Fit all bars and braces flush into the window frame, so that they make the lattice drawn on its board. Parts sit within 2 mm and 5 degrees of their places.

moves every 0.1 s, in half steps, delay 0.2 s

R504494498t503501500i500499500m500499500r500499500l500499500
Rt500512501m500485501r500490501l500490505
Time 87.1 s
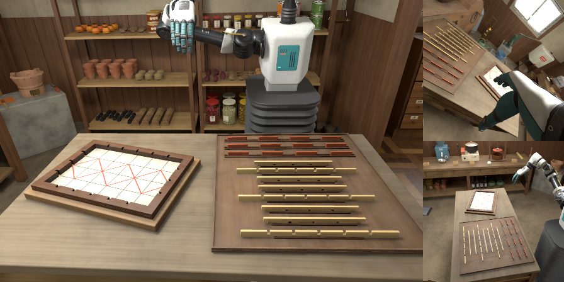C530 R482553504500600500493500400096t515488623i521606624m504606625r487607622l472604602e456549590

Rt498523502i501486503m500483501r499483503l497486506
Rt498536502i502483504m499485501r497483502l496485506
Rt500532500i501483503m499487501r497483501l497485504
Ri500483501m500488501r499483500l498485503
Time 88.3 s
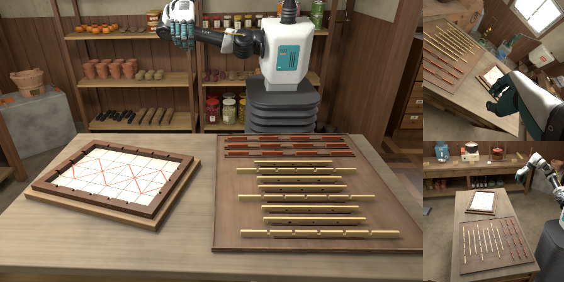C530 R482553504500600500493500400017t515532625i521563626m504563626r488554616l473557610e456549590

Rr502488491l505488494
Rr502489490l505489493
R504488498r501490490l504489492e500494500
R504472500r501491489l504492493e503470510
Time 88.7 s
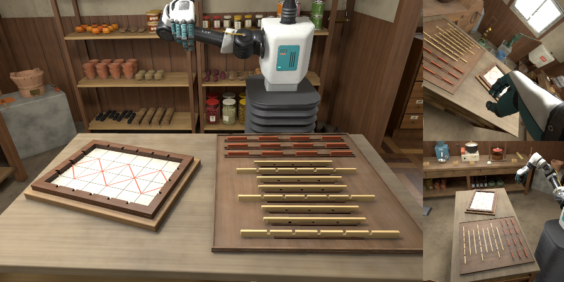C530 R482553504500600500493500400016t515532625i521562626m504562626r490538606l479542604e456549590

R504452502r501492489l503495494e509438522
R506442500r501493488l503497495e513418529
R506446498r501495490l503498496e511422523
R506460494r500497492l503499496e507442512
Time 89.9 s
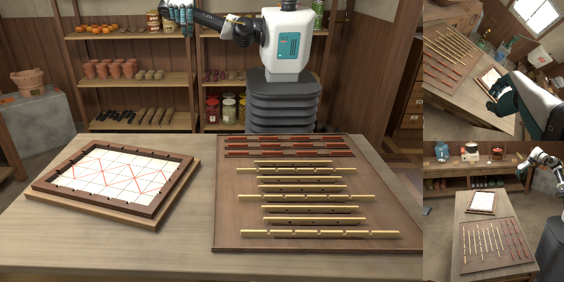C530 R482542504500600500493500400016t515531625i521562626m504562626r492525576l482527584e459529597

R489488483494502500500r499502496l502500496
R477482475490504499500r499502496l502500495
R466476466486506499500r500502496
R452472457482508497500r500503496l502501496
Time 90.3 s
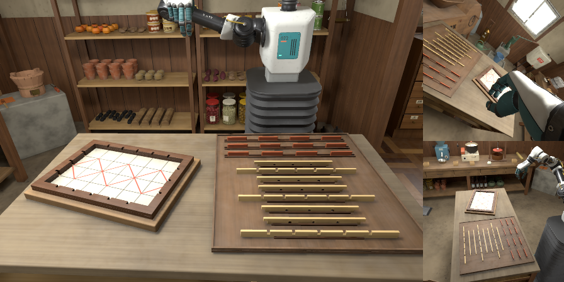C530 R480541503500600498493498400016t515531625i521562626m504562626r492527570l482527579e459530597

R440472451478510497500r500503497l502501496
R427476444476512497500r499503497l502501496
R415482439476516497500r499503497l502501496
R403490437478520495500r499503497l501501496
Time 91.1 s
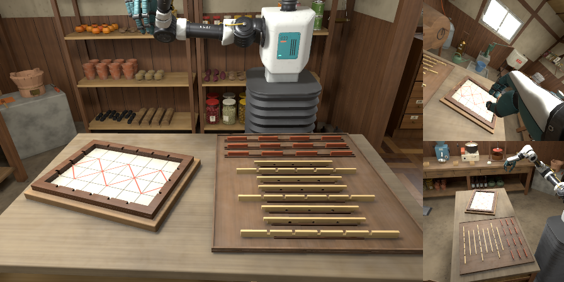C530 R450536482503596471473473407016t515531625i521562626m504562626r491535561l482528569e453549581

R393578440496532494500l501502496
R405596445502532492500l501502496
R419612450508530494500l500502496
R434624454512528495500l500502496
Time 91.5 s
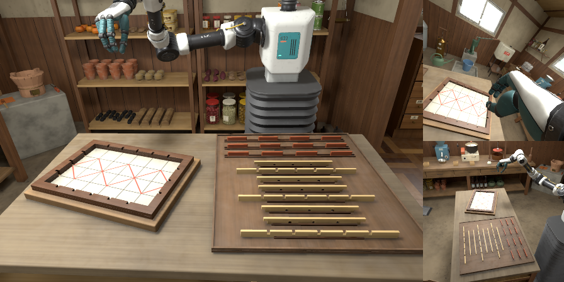C530 R429549471502594466454470416016t515531625i521562626m504562626r491538558l482530564e454565565

R450632457516526497500l500502497
R468634464520524497500l500502497
R484632469522520497500l500502497
R497624474522518499500l500502497
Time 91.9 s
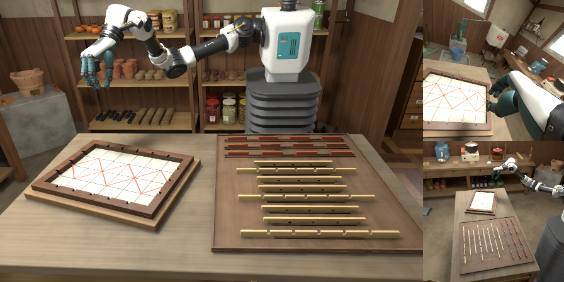C530 R416573462501596474438480424016t515531625i521562626m504562626r491538558l481533560e461579551

R507612478522514499500l500503497
R515598483522510501500
R519582487520506501500l500503498
R520566491516504501500
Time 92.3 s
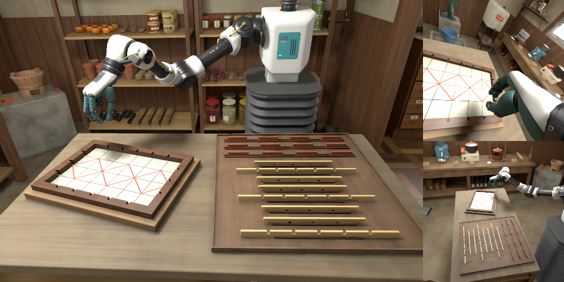C530 R415597457501599488430492429016t515531625i521562626m504562626r491538559l480536556e470589541

R516546495512502501500l500501499
R512530499510502501500
R508512500
hold
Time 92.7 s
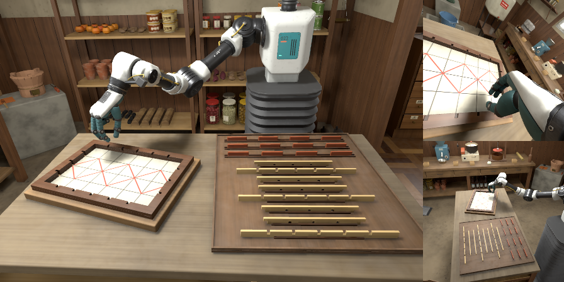C530 R418610455500600499428499430016t515531625i521562626m504562626r491538559l479538555e476594535

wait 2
R502496502
hold
B501500506
B502500517
B502499529
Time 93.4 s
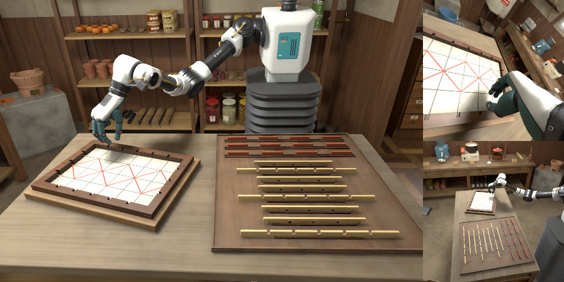C530 R419611455500600500428500431016t515531625i521562626m504562626r491538559l479538555e478594534

B503499541
B505499551
B506499561
B507499569
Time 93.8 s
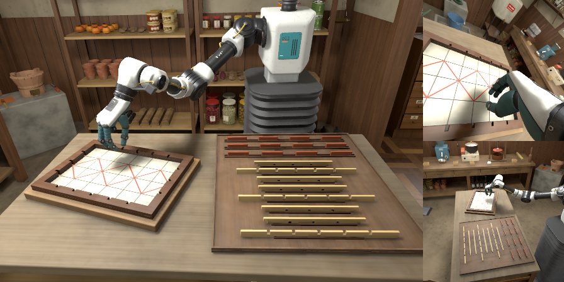C530 R429611443500600500433500425016t515531625i521562626m504562626r491538559l479538555e481594526

B507499576
B507499579
R502496504 B507499581
B508500581
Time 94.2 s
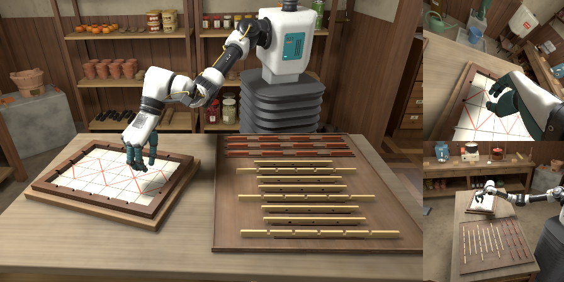C530 R458612413500600500449500414016t515531625i521562626m504562626r491538559l479538555e494594505

B508500580
B507499576
B506499572
B506499563
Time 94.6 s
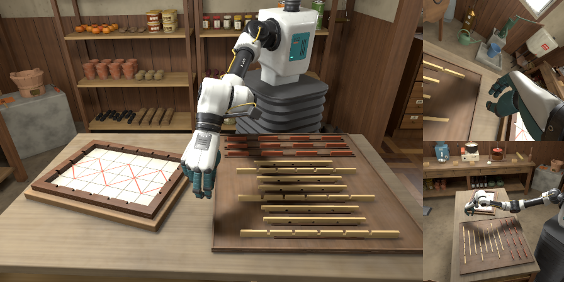C530 R500612386500600500470500405016t515531625i521562626m504562626r491538559l479538555e514594484

B505499554
B504499544
B503500534
B502500521
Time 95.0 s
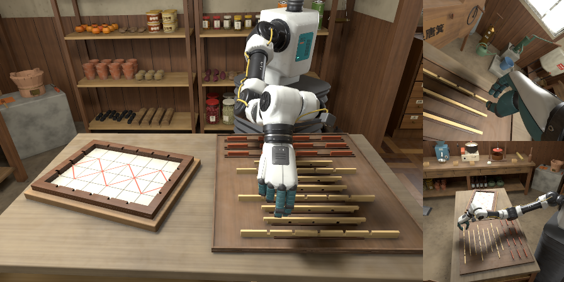C530 R538612372500600500488500401016t515531625i521562626m504562626r491538559l479538555e533594470

B501500509
hold
hold
hold
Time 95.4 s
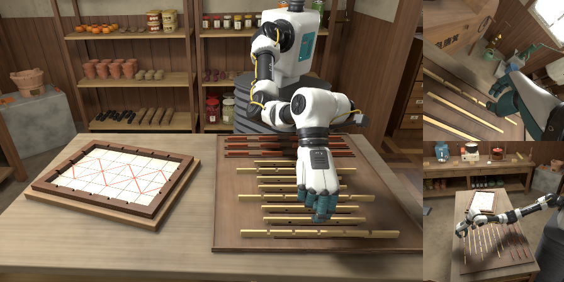C530 R553612369500600500495500400016t515531625i521562626m504562626r491538559l479538555e541594466

hold
hold
R500512504504500500500
R500532504510500499500
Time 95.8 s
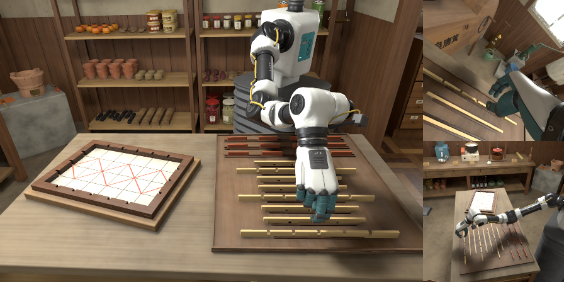C530 R552612369500600500495500400016t515531625i521562626m504562626r491538559l479538555e541594466

R500552502514500499500
R500558502514500499500
R500552502510500501500
R500538504
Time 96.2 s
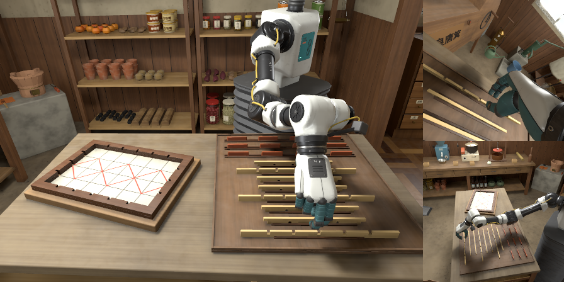C530 R552619369501600507495507400016t515531625i521562626m504562626r491538559l479538555e544594466

R500520504
R500506504500500500500
hold
hold
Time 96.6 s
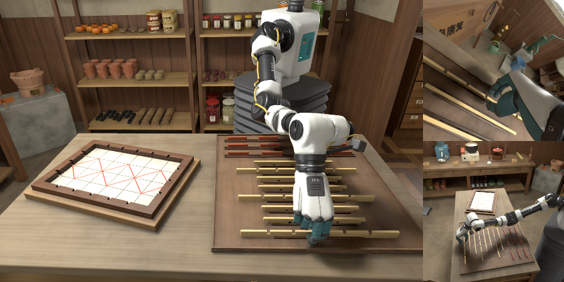C530 R552626369500599511495511401016t515531625i521562626m504562626r491538559l479538555e544595466

hold
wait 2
R502492508
hold
hold
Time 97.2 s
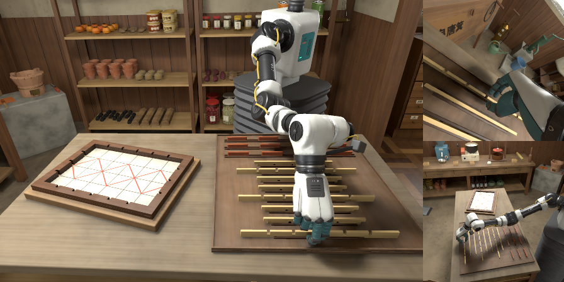C530 R552626369501599511495511401016t515531625i521562626m504562626r491538559l479538555e545595466

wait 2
R500496504
R500500504
R500502504
R500504504
R500504504
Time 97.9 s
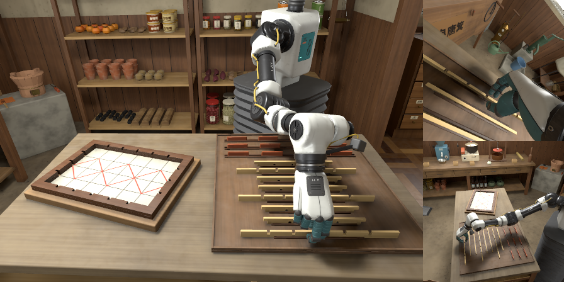C530 R552626369501599511495511401016t515531625i521562626m504562626r491538559l479538555e544595466

R500504504
R500504504
R500504504
R500504504
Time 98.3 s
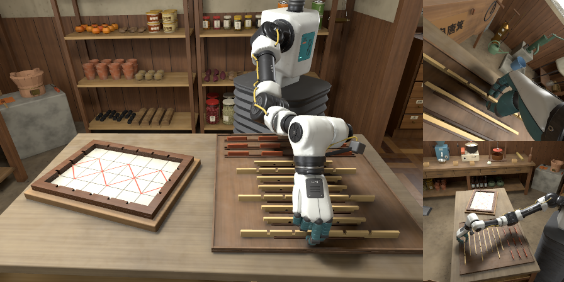C530 R552628369501599511495511401016t515531625i521562626m504562626r491538559l479538555e544596467

R500496504i500501500
Ri499502500
Ri499502500
hold
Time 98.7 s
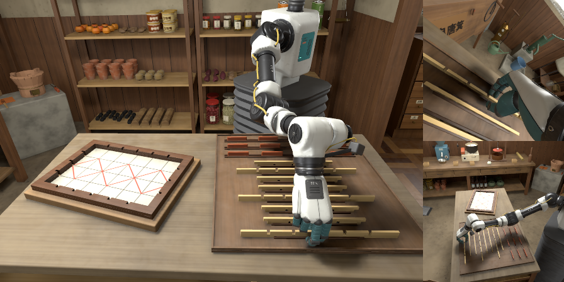C530 R552628369501599510495510401016t515531625i521562625m504562625r491538559l479538555e544596467

hold
Ri501501501
R500494504494500502500i502500501
R500490506482500501500i502499501
R502490508478500501500
Ri500499500
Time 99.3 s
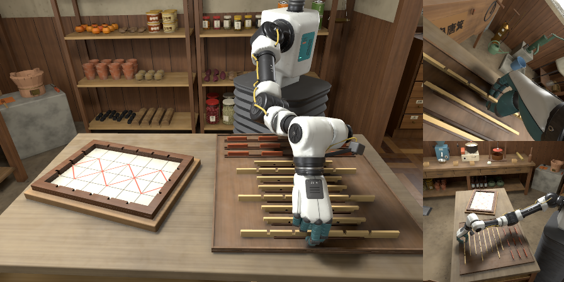C530 R552628369500600510495510401016t515531625i521563626m504562625r491538559l479538555e543596467

Ri499500499
hold
hold
Rt500507500i500496500m500495500
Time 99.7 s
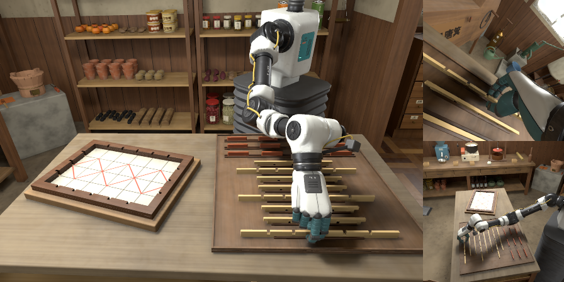C530 R552627370500600500495500400016t515531625i522561626m504562625r491538559l479538555e538601470

Rt500512499i500495500m500493498
Ri500494499m500492497
Ri499492498m500492497
Rt501508497i499492497m500492497
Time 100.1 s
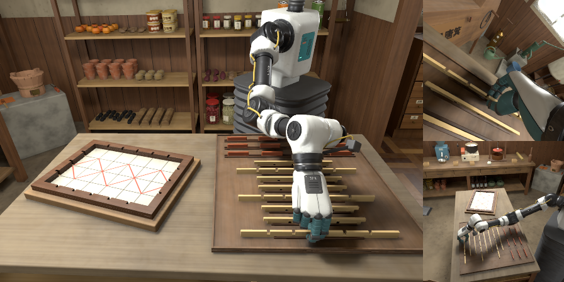C530 R552627369500600500495500400007t515537625i521559625m504558625r491538559l479538555e539601470

Rt501510496i499491497m500492496
Rt501512495i499491496m501491495
Rt502516494i500491496
Rt503520492i500491496
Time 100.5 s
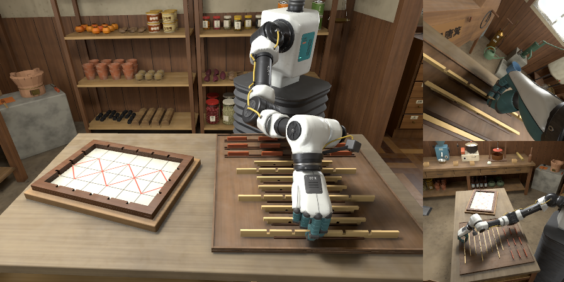C530 R552627369500600500495500400002t515538625i521554624m504554624r491538559l479538555e538601470

Rm500492495
hold
hold
R500478504
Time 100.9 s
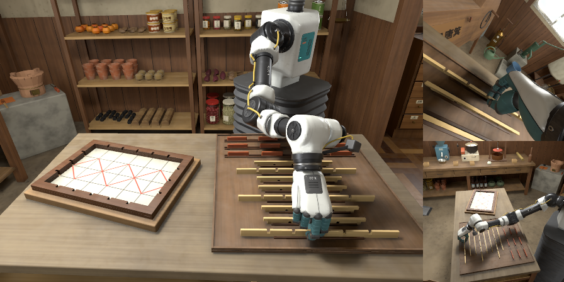C530 R552627369500600500495500400001t515538624i522553624m504554623r491538559l479538555e538601470

R498460504
R484438501500498500500
R466434498504494500500
R434446493508488498500
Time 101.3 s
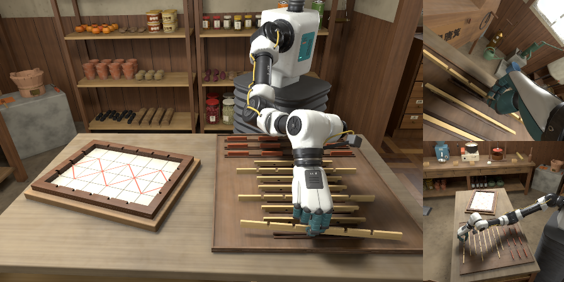C530 R552623370500600500495500400001t516538624i522554624m504553622r491538559l479538555e538600470

R412472491512482497500
R406490493512482497500
R418496494510484499500
R440496497508488498500
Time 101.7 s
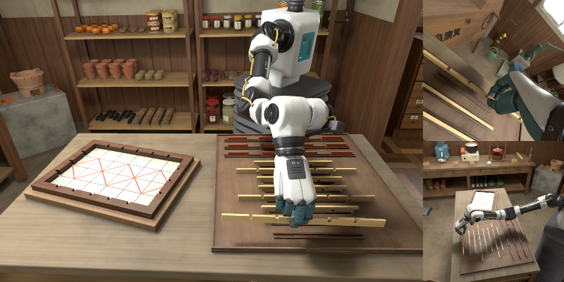C530 R539615368501600506504506400001t516538624i522554624m504553622r491538559l479538555e533591466

R460496500506490500500
R478494503502494500500
hold
hold
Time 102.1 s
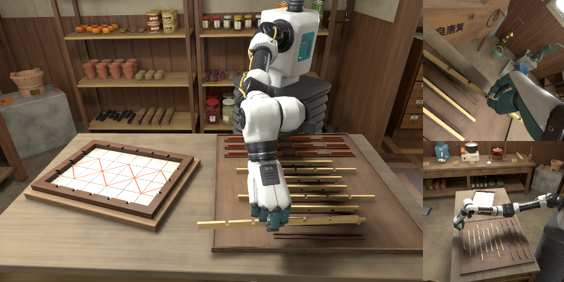C530 R528615367501599512512512401001t516538624i522554624m504553622r491538559l479538555e532582463

hold
B500500499
B497497491
B490492477
R496496506 B483486460
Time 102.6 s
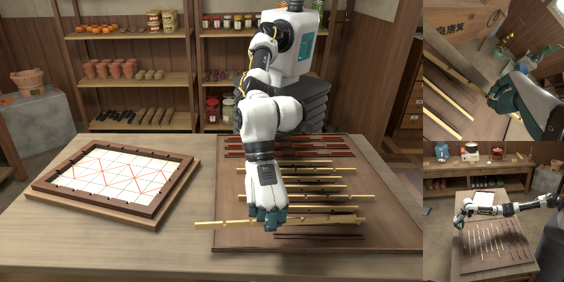C530 R527615367501599511513511401001t516538624i522554624m504553622r491538559l479538555e532582463

B477481446
B473478435
B469476429
B469476427
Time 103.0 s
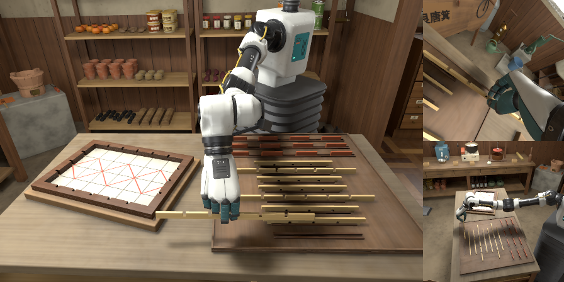C530 R499615375502599511503511401001t516538624i522554624m504553622r491538559l479538555e513582470

B471478431
B474480437
B479484450
B486488465
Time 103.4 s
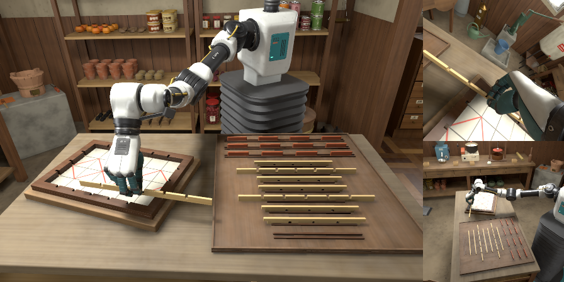C530 R444615400505599510482511402001t516538624i522554624m504553622r491538559l479538555e478582490

B493494482
hold
hold
hold
